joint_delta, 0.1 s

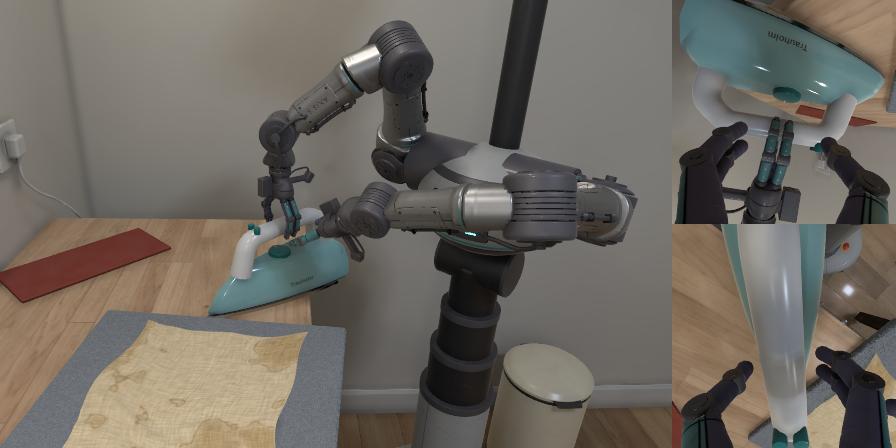R joints 154 -18 -35 123 -141 50 41, 262 -264 969, 0 0 -100, 10 99 0, 46, tips 0 -29 96, 8 28 97, -8 29 97. L joints 109 2 72 95 135 17 69, 270 -188 984, -9 -83 -54, 99 -1 -14, 54, tips 0 33 96, 8 -32 97, -8 -32 97. Torso joints 286. Camera 870 362 1386, -70 -57 -42, -65 76 5

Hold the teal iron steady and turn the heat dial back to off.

R498500501498501500501495t500504500i500497500m500496500 L500500500500500500500501t500501500i500499500m500499500
